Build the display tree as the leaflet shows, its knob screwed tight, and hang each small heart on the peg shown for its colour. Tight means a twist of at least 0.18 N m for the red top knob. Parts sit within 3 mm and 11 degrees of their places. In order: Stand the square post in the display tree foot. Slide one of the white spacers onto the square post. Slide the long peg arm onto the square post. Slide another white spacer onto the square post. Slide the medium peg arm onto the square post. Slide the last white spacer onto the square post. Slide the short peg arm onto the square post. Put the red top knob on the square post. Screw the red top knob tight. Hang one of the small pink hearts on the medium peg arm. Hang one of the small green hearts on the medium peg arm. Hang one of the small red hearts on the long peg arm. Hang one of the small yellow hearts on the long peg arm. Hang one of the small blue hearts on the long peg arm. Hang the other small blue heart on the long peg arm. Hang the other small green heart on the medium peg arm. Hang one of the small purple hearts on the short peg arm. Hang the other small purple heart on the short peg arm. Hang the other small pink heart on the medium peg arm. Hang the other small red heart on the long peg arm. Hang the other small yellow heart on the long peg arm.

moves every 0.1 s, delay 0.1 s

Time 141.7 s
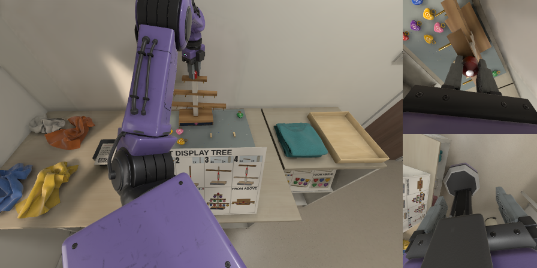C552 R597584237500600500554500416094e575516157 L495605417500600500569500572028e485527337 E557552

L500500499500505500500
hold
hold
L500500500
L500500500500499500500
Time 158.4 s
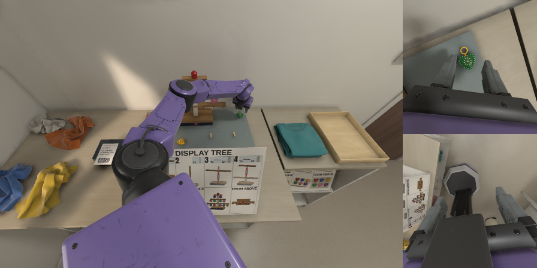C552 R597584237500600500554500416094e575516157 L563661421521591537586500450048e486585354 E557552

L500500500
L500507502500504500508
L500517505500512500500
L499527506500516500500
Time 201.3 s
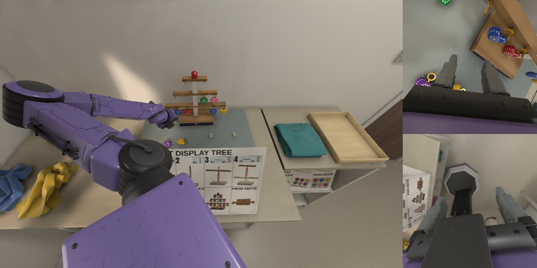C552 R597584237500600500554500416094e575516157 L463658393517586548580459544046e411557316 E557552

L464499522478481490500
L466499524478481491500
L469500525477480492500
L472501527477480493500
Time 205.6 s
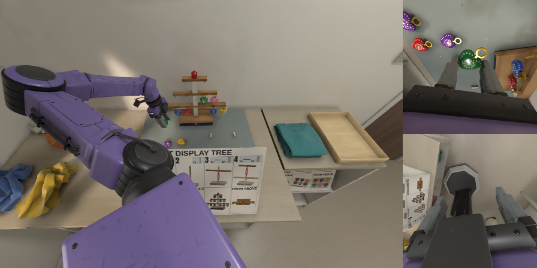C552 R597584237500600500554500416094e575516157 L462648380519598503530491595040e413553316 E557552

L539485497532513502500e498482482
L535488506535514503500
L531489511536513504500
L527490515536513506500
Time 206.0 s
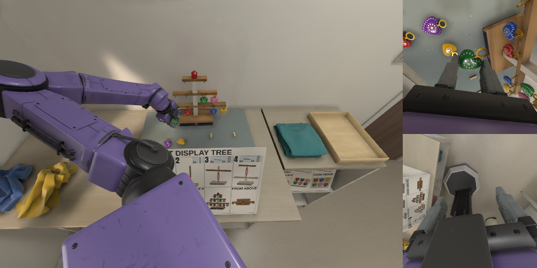C552 R597584237500600500554500416094e575516157 L474644381518591537544459579040e412548312 E557552

L524490519536512508500
L521490522537511510500
L518490526537509512500
L516490528537507514500e507529528
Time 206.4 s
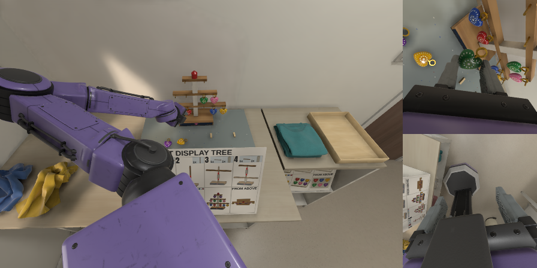C552 R597584237500600500554500416094e575516157 L481641387517571568559437550040e411556315 E557552

L514490531537506515500
L512491533537504516500
L508491535536503517500
L505492535533501517500
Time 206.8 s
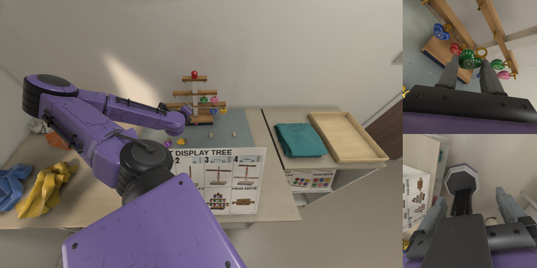C552 R597584237500600500554500416094e575516157 L486637398512540591573434519040e416564326 E557552

L502495525523500512500
L501498514513499507500
hold
hold
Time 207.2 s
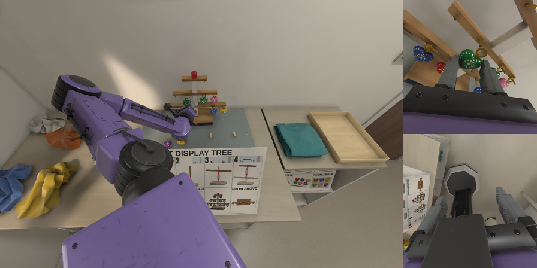C552 R597584236500600500554500416094e575516156 L487636404509522597580440506040e421568333 E557552

hold
L499500500
hold
hold
L499500501
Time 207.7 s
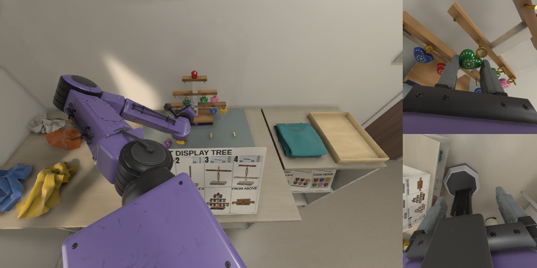C552 R597584237500600500554500416094e575516157 L486636404509521597580440506040e421569333 E557552

hold
hold
hold
L499500505500498500500
L498501510500497501500
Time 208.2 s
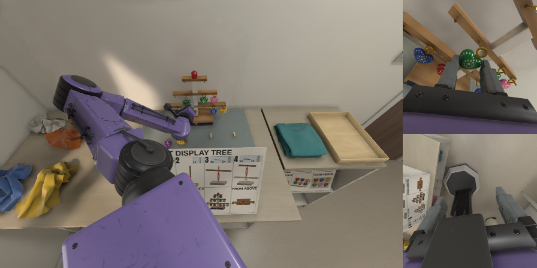C552 R597584237500600500554500416094e575516157 L486636404509521597580440506040e421569333 E557552

L499501514500497501500
L499502515
L499503514
L499504512
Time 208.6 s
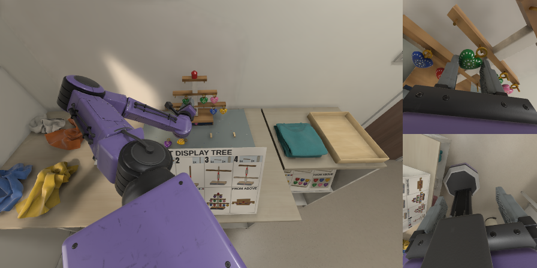C552 R597584237500600500554500416094e575516157 L486636409506521598580441508040e423570335 E557552

L499503508
L500502504
hold
hold
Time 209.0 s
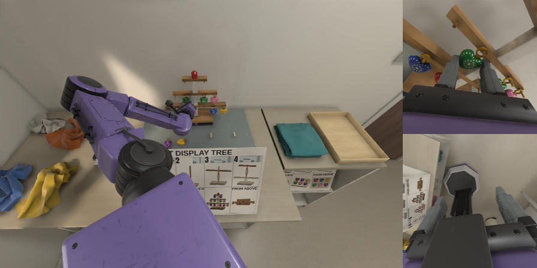C552 R597584237500600500554500416094e575516157 L486638412506522597580441508040e423571336 E557552

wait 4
L501499499
hold
hold
hold
L500500500500500500514
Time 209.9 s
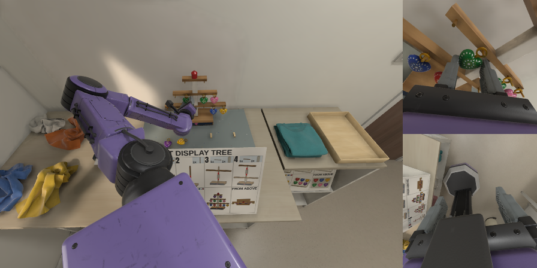C552 R597584237500600500554500416094e575516157 L486637411506521598580441508040e423571336 E557552

L500500500500500500508
hold
hold
hold
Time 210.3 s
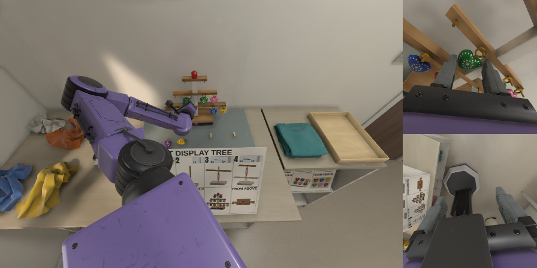C552 R597584237500600500554500416094e575516157 L486637411506521597580441508048e423571336 E557552

hold
L501500482e499494499
L500501466498500502500
L495507458489501511500
L487513462480503520500
L477519468472506527500
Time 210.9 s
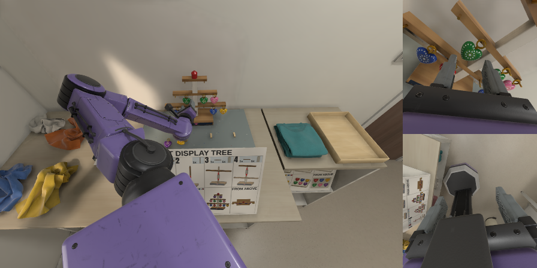C552 R597584237500600500554500416094e575516157 L485639402505528596584446511048e421567333 E557552

L469522471469509529500e483471472
L464524470468512528500e486467471
L461524467467514527500e491463473
L460523462467516525500e496460475
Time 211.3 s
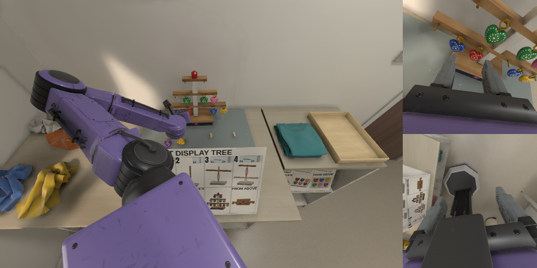C552 R597584237500600500554500416094e575516157 L475646391499559581597482514048e416557323 E557552

L460521458466518523500e504457480
L460519454466520520500e512454484
L460517451465521518500
L460515448465523515500
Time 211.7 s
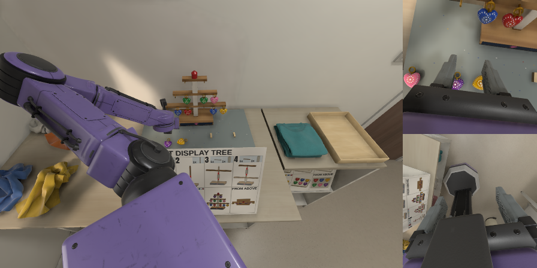C552 R597584237500600500554500416094e575516157 L462653378494585553599510495048e418543318 E557552

L462513446464524513500
L464511445464525510500
L468510446464525508500
L473511450464525505500
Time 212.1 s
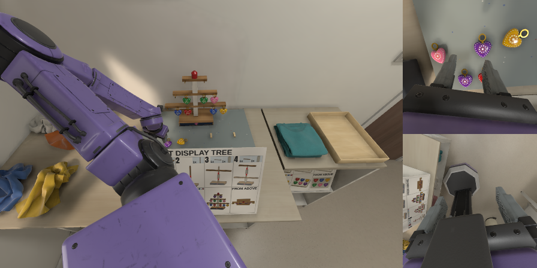C552 R597584237500600500554500416094e575516157 L449658359490598518591516462048e429530319 E557552

L479512457466524502500
L488510470475517500500
hold
L498502494494503500500
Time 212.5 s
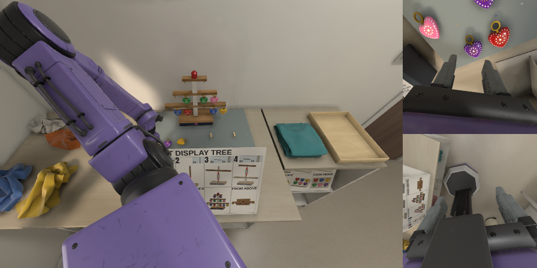C552 R597584237500600500554500416094e575516157 L443661346487598486578501437048e430532322 E557552

hold
hold
hold
hold
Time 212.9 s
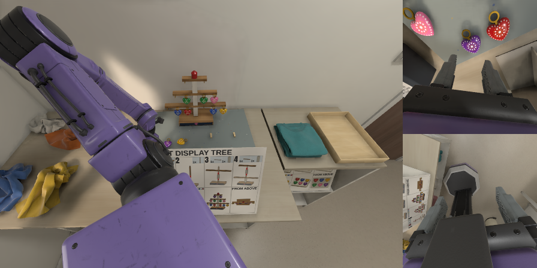C552 R597584237500600500554500416094e575516157 L442661346487598484577500436048e429533323 E557552

hold
hold
L499500500
hold
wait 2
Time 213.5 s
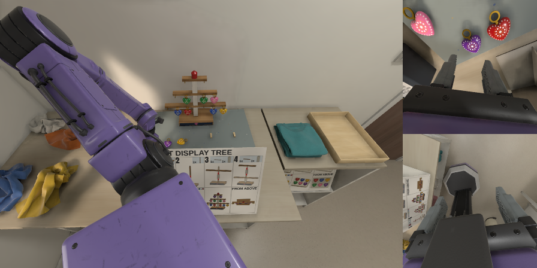C552 R597584237500600500554500416094e575516157 L442661346487598484577500436048e429533322 E557552

L500512501500500500508e503507511
L500524501
L500532501
L500530501
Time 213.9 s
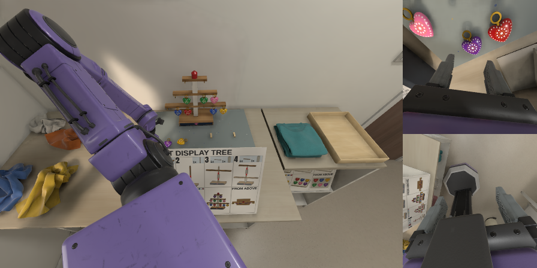C552 R597584237500600500554500416094e575516157 L442666346487598483577500436056e430537327 E557552

L500525501501500500500
L500519499
L500512499
hold
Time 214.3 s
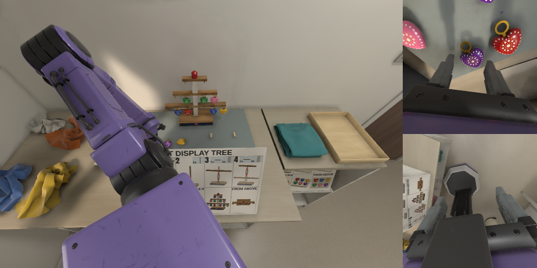C552 R597584237500600500554500416094e575516156 L442674346487598484577500436056e430543331 E557552

hold
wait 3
L500499500
L501499500
hold
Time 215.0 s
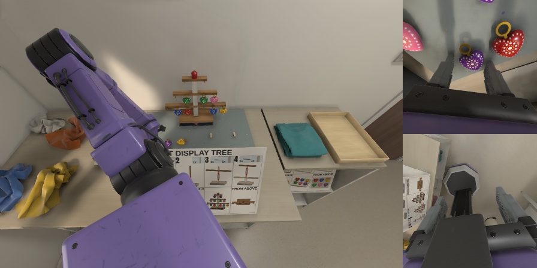C552 R597584237500600500554500416094e575516157 L442675346487598484577500436056e430543332 E557552

hold
hold
L500500500500500500480
hold
hold
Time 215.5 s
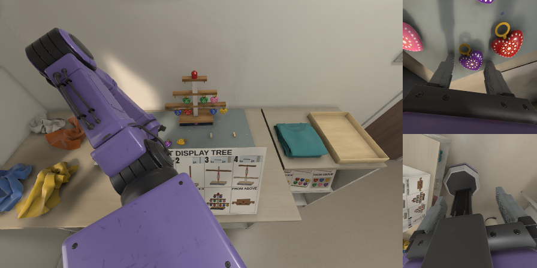C552 R597584237500600500554500416094e575516157 L442675346487598484577500436041e430543332 E557552

hold
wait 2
L501488504504500501500e504487495
L504477511510500502500e507477489
L511469530520499503500e510472487
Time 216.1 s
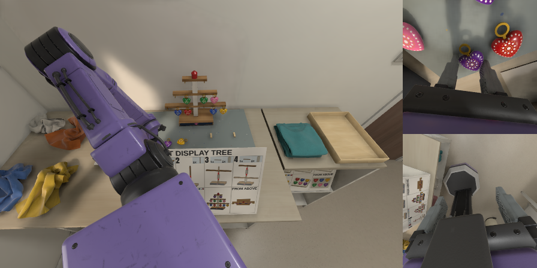C552 R597584236500600500554500416094e575516156 L442672347486598488577503436040e431540330 E557552

L521469547528498504500
L530470561533498503500
L535469566535498503500
L538466567535498502500e493506498
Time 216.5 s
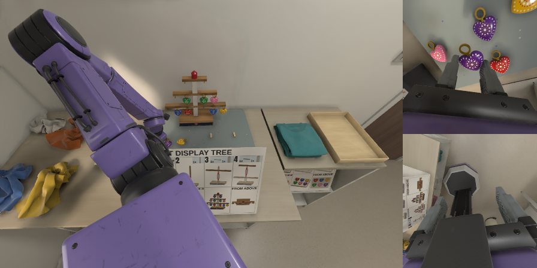C552 R597584237500600500554500416094e574516157 L450662364482596520578527443040e432535327 E557552

L539461565536498501500e494509502
L541455560537499501500e497510505
L542450554538500500500e499511508
L542444548538500500500e502510510
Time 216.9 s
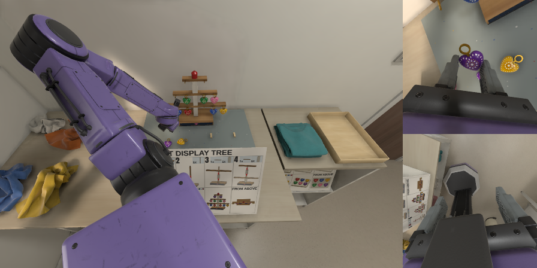C552 R597584237500600500554500416094e575516157 L464648385480580557578548460040e431537328 E557552

L541440542538500499500e505508511
L539436535538500498500e508506512
L535436530538501498500e511506513
L528443526537502498500e512506515
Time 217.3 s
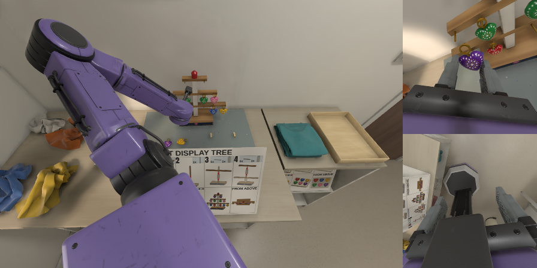C552 R597584237500600500554500416094e575516157 L477627397481550585579559483040e433539331 E557552

L520454524533502498500e512509516
L512471517523502498500
hold
L501496503
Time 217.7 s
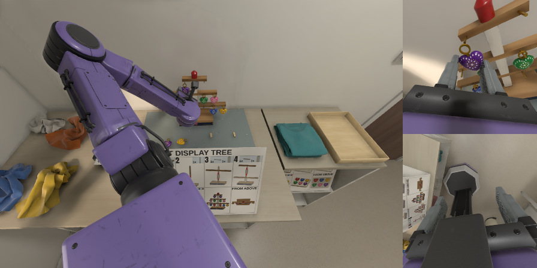C552 R597584237500600500554500416094e575516156 L482615404484523596580560499040e436541335 E557552

hold
hold
hold
L499500506503499500500
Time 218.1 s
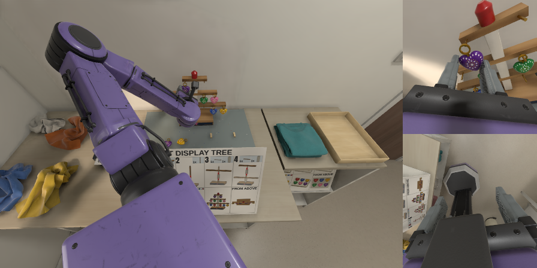C552 R597584237500600500554500416094e575516157 L482615404484522596580560499040e436542336 E557552

L499500511505498500500
L499501515
L499502515
L499503514501499500500
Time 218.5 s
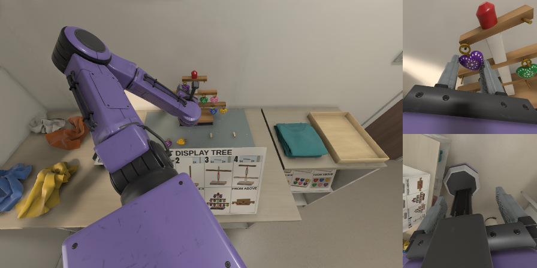C552 R597584236500600500554500416094e575516156 L482615408483518597580560503040e436545338 E557552

L499504512
hold
L500502504
hold
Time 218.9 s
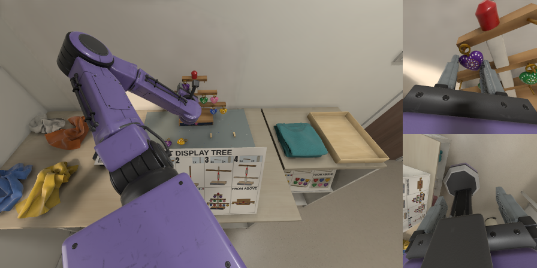C552 R597584237500600500554500416094e575516157 L482617411482517597580560504040e436547339 E557552

L500500500
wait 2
L500500500500500500514
L500500500500500500508
hold
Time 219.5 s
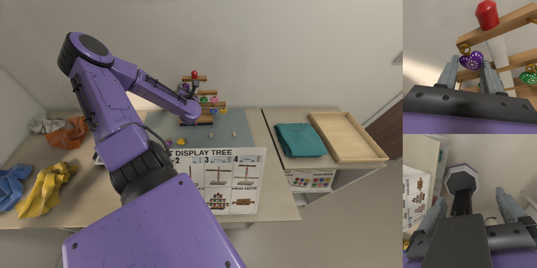C552 R597584237500600500554500416094e575516157 L482617411482517597580560504048e436547339 E557552

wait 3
L501500483e504492499
L501501468498500499500
L498508461490499495500
L494518465481498491500
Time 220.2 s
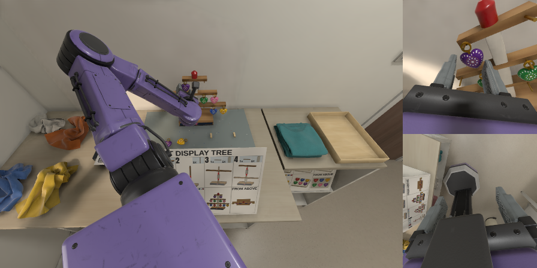C552 R597584236500600500554500416094e575516156 L482617405482519597581559503048e437544337 E557552

L488529473473497487500e480485475
L483538477469496485500e478488473
L479542479467495484500e479490473
L477544478467494485500e480494476
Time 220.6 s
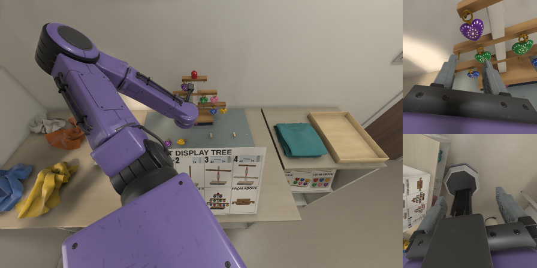C552 R597584237500600500554500416094e575516157 L478626396484548586588547491048e430540330 E557552

L476544476467493485500e483495479
L475543473467492486500e488496483
L475542470466491487500
L475541468466491488500
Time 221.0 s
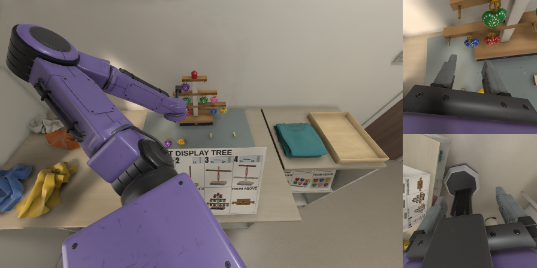C552 R597584237500600500554500416094e575516157 L470642388488579561595526484048e425539324 E557552

L475540466466490489500
L476538465467490490500
L479536467467489491500
L484532470468490492500e499517513
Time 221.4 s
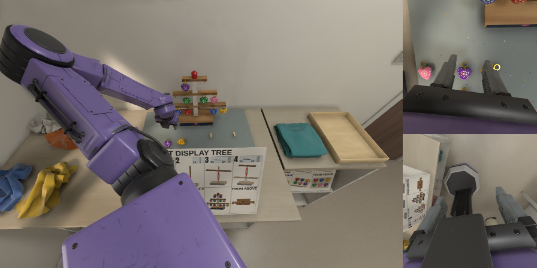C552 R597584237500600500554500416094e575516157 L461655377494597526599509488048e424540324 E557552

L491522480476493494500e500515512
L497512489
hold
L501500498
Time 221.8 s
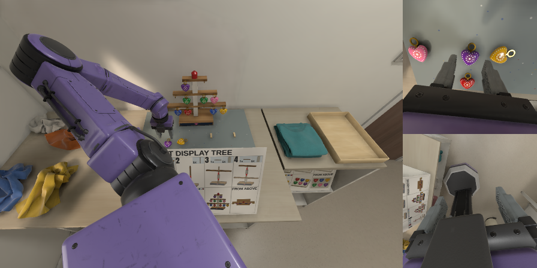C552 R597584236500600500554500416094e575516156 L458662370500600500600500495048e424544326 E557552

hold
hold
hold
L500513500500499500508
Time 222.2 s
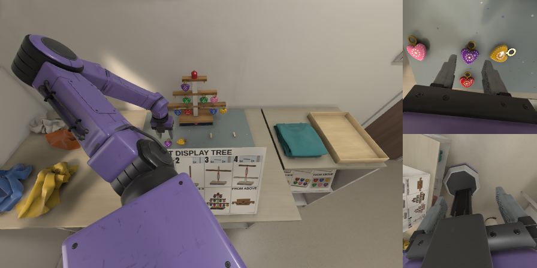C552 R597584237500600500554500416094e575516157 L458662370500600500600500495048e424544327 E557552

L500524500
L500532499
L500530500
L500525500
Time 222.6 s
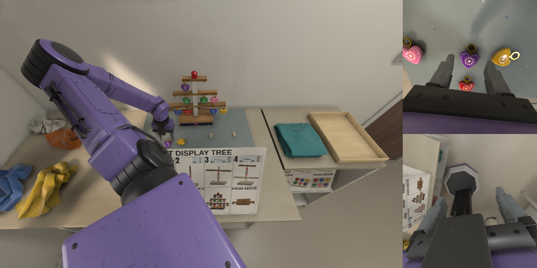C552 R597584237500600500554500416094e575516157 L458669370500600500600500496056e425549331 E557552

L499519500
L500512499
hold
hold
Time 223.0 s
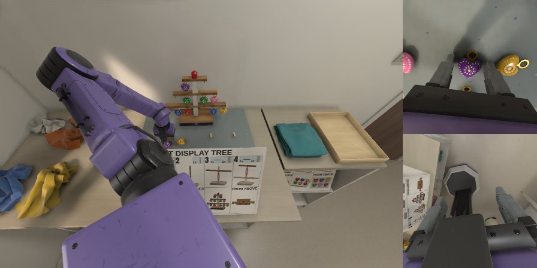C552 R597584237500600500554500416094e575516157 L458676370500600500600500496056e426553333 E557552

L500500500
hold
hold
L500500500500500500480
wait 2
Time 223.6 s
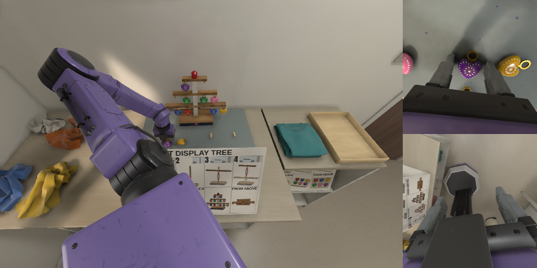C552 R597584237500600500554500416094e575516157 L458676370500600500600500496042e426553333 E557552

hold
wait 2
L502487502504500500500e500488494
L504474506509500500500e500477488
L513460514519499501500e500469482
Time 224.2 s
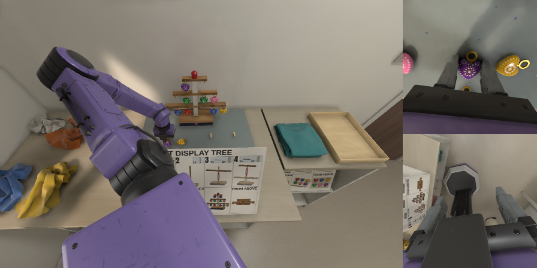C552 R597584236500600500554500416094e575515156 L459673371500600504600501496041e426550332 E557552

L524454521527499501500
L537450527533499501500
L544449531535499500500
L548447534537498500500
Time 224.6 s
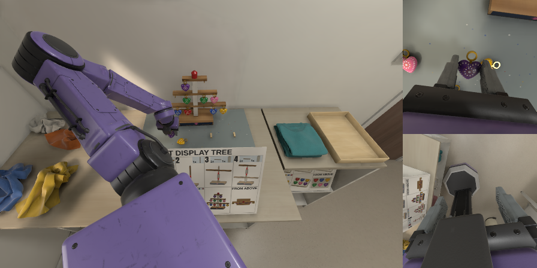C552 R597584237500600500554500416094e574516157 L468657379498593536600503498041e425542326 E557552

L550446534537498500500e497510506
L551445533538498499500e504515516
L551444531538499499500e511518523
L550444529538499499500e515523528
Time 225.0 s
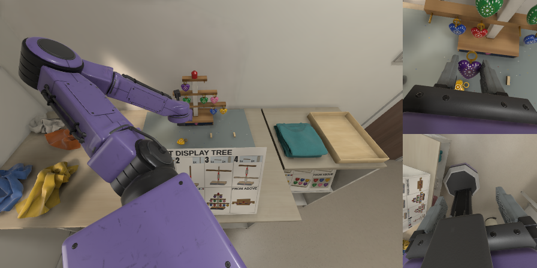C552 R597584237500600500554500416094e575516157 L485639390497571571600503501041e425547330 E557552

L548445527537499500500e518528531
L545447526537499499500e521533532
L540451526537499499500e522541531
L532458528536499499500e518545526
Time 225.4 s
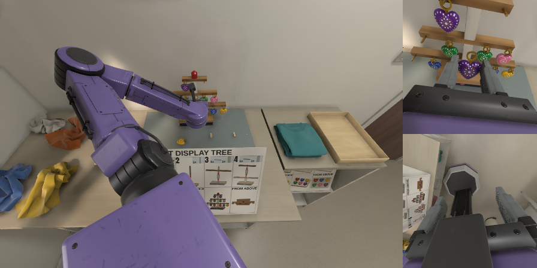C552 R597584237500600500554500416094e575516157 L500621398497536593600502502041e431556339 E557552

L524466528533499499500
L514479520524499500500
hold
L501498503
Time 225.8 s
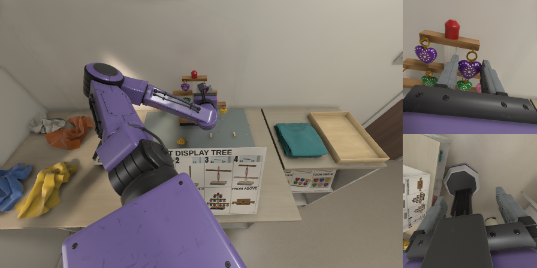C552 R597584236500600500554500416094e575516156 L506612405497506600600500503041e435568344 E557552

hold
hold
hold
hold
hold
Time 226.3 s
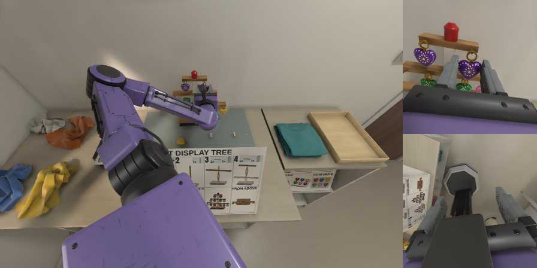C552 R597584237500600500554500416094e575516157 L506612406496505600600500504041e435568345 E557552

hold
L500500500
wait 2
L500500505501504500500
L500500510503507500500
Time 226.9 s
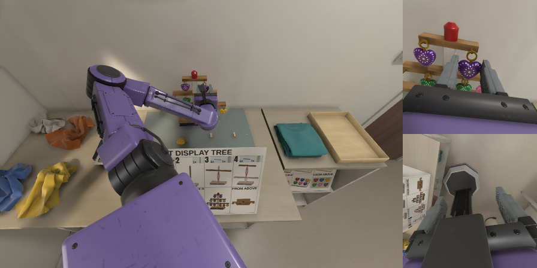C552 R597584237500600500554500416094e575516157 L506612406496505600600500504041e435568345 E557552

L500501514503507500500
L499502515
L500503515
L500504513500501500500
